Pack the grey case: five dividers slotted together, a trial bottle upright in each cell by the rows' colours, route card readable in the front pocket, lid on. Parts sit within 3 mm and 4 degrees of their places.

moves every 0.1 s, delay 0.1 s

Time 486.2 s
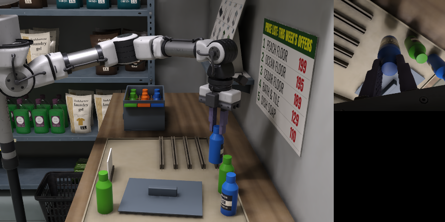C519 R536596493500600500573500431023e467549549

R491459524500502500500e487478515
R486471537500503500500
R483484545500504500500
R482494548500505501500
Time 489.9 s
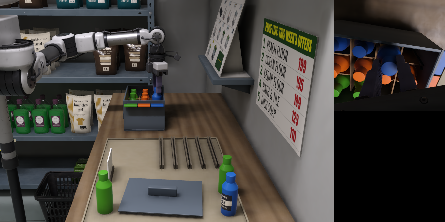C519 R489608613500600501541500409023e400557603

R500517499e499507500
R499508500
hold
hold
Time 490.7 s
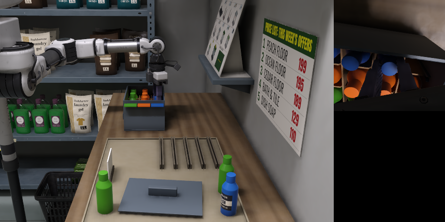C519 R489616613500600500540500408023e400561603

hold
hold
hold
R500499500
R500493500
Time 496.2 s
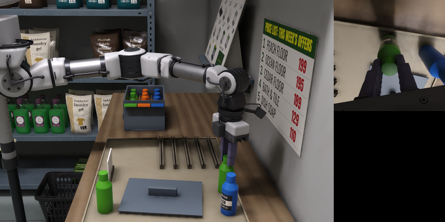C519 R542615476500600500540500408023e473558534

R500491500
R500481500
R500467500e498480497
R500455500
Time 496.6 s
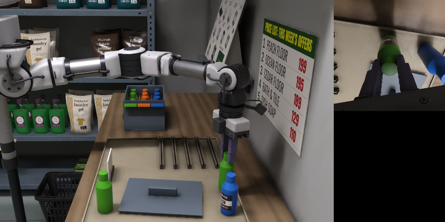C519 R542611476500600499540499408023e472556534

R499447502
R496448506
R490456518
R483466531e486479532
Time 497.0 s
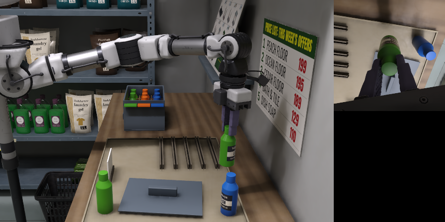C519 R541590477500600500540499408023e471546532

R477479541
R474490546
R473497547
R472499547e474499547
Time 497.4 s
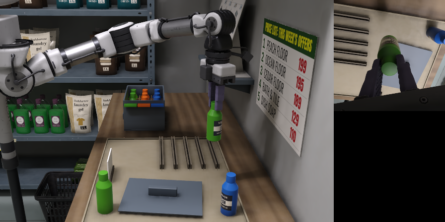C519 R532580494501600499540499408023e464540550

R472500548e470497545
R473500548e468498542
R473500548
R472501548
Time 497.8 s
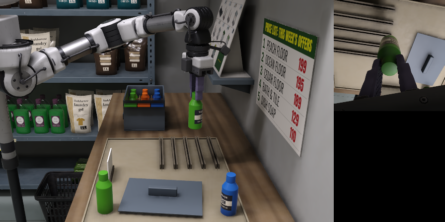C519 R520580514501600499540499408023e451539570

R472500548
R473500547e463501530
R474500547
R473500548
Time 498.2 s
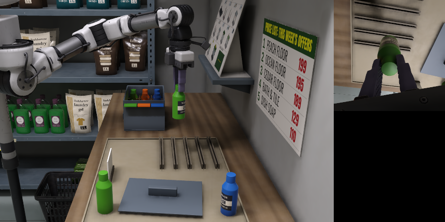C519 R508580535500600499540499408023e435541585

R473500548e457496522
R473500548e455487517
R473500547e457494515
R473500547e460503514
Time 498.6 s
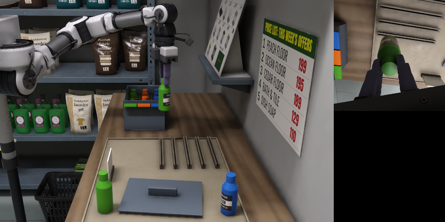C519 R496580556500600499540499408023e417540595

R473500547e462506512
R473500548e463506510
R473500548e462498506
R473500547e461491502
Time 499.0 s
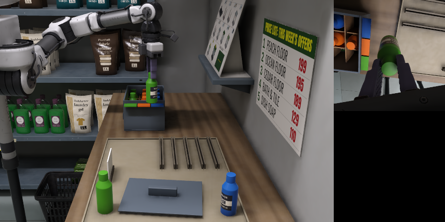C519 R484580577500600499540499408023e399542600

R473501547e465495501
R473501547e470502501
R474501546e474505501
R476501543e478506501
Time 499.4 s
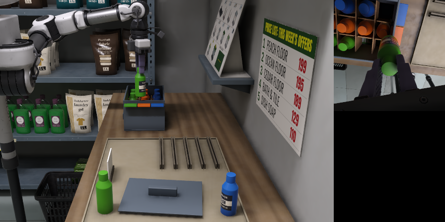C519 R472581597500600499540499408023e384541601

R482502532501500500500e483504500
R488502521
R495501510
R499500502
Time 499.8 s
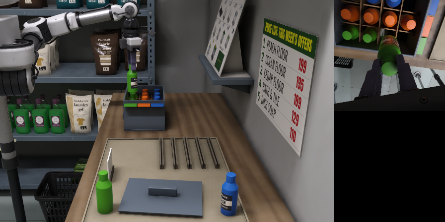C519 R463581612500600500540500408023e376543601

hold
hold
R500509500
R499520499
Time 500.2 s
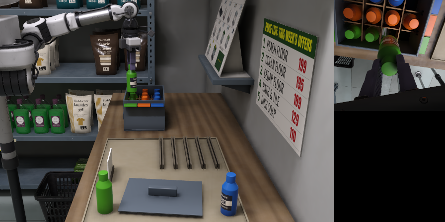C519 R463582612500600500540500408023e376543601

R499531499
R500539500e496517503
R500543500
R500542500
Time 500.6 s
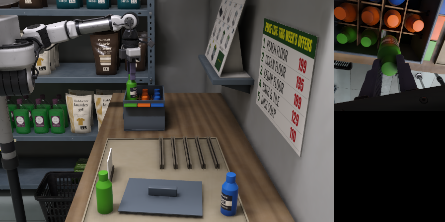C519 R463594612500600500540500408023e374549603

R500538499
R500533500e498513501
R499524500e500510501
R499516500e501509501
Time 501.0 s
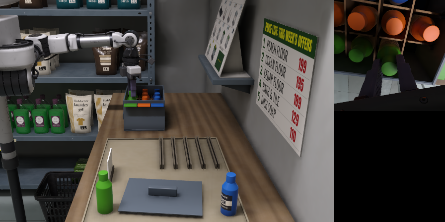C519 R463612612500600500540500408023e373558604

R500508499e500503500
hold
hold
hold
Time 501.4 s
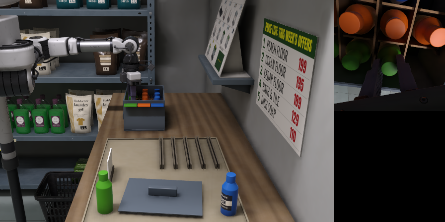C519 R463616612500600500540500408023e373560604

R500500500500499500511
hold
hold
hold
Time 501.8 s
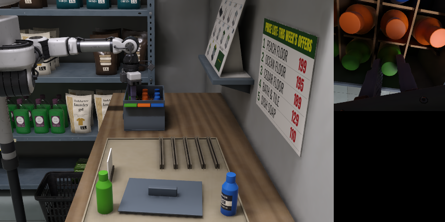C519 R463616612500600500541500409023e373560604

hold
hold
R500499500
R500493500
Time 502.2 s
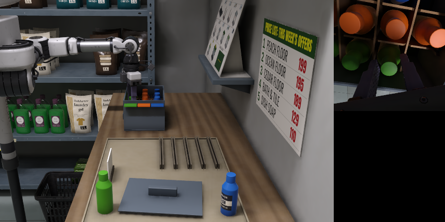C519 R463616612500600500541500409034e373560604

R500485500
R500478499
R500475494500500500508
R499479479
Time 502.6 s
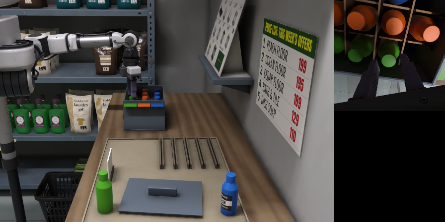C519 R463609612500600500541500409034e373557603

R499487463e499490499
R499494453e501490499
R499498447500499500500e504492499
R499500445
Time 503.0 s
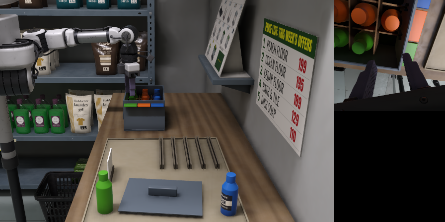C519 R463604595500600501541501409042e373553603

R499500444499499500500
R499500444e514495501
R499500445499499500500e519493500
R499500445e523493500
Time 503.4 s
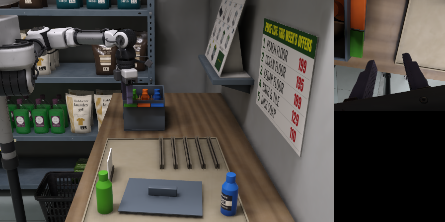C519 R462604571500600501542500409042e377551603

R499500445499499500500e527493499
R499500445e532493498
R499500445e536491496
R499500445499499500500e540489493
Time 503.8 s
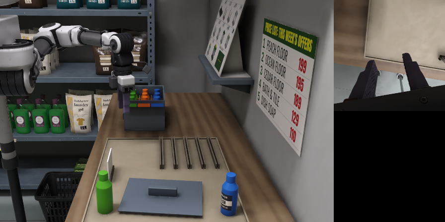C519 R462603546500600500544500410042e389548603

R498500445e543489490
R499500445500499500500e548488486
R499500445e551488482
R499500445499499500500e551488477
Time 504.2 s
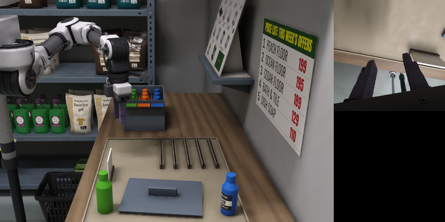C519 R462604522500600501545500411042e409542598

R499500446e551488471
R499500446499499500500e550488467
R498500445e550492463
R498500445499499500500e552508461
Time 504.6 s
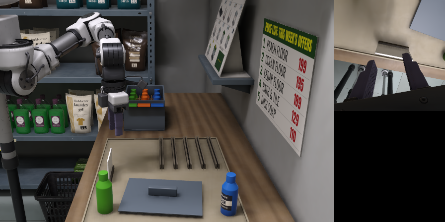C519 R461604498500600500546500411042e432536586

R499500445e550511457
R499500445500499500500e544502452
R499500446500499500500e536494448
R499500447e530494449
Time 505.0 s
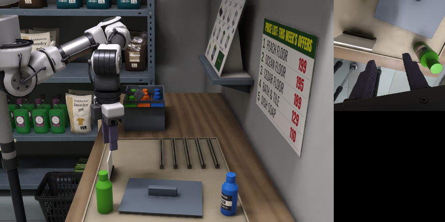C519 R461604474500600500548500412042e453538566

R499501451499499500500e524496452
R499501463
R500501476
R500500488
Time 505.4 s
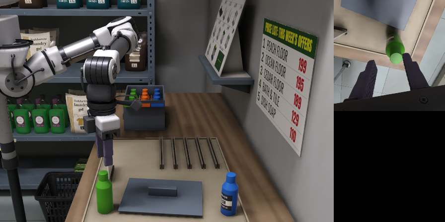C519 R460604455499600500549500413042e464536546

hold
hold
hold
R500507501
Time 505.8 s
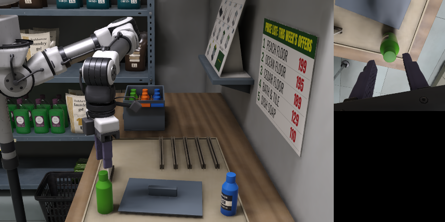C519 R460604453500600500549500413042e465536543

R500513501
R500518500
R501520500501500499500
R500517500
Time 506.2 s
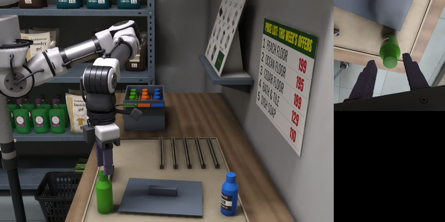C519 R460610454500600500549500413042e466538543

R500512500500500500500
R500506500
hold
hold
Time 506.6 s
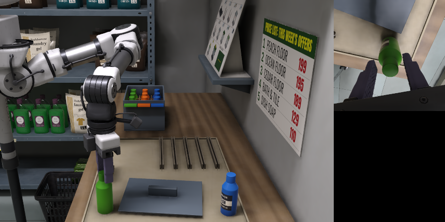C519 R460614454500600500549500413042e467541542

R500500500500500500460
R500500500500500500460
R500500500500500500460
hold
R500500500500500500462
hold
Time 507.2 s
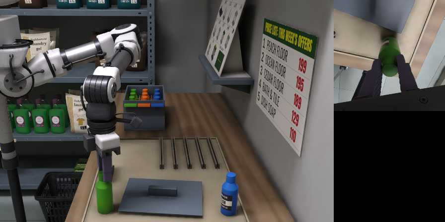C519 R460614454500600500549500413023e467541542

hold
hold
R500495500e498494501
R500487500e497491501
R500474500e495487503
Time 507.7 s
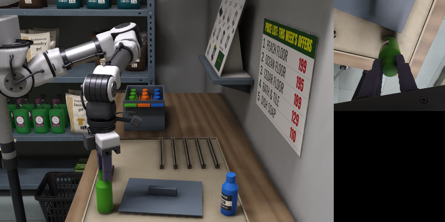C519 R461613454500600500549500413023e467540542

R500460500e496492504
R500451502e497497505
R500447504
R500451514500499500500
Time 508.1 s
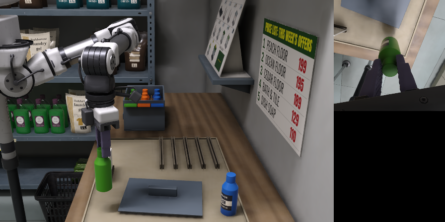C519 R460595454500600500549500413023e465537544

R501461528500498500500
R502474542500497500500
R502486550500497500500
R502494554500497500500e471508549
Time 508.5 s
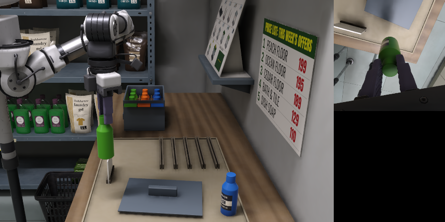C519 R461580468500600499551499414023e459533555

R502498555501497500500e464504549
R501500555501496501500e461506546
R501500555500496501500e460512543
R502500555500497500500e459517540
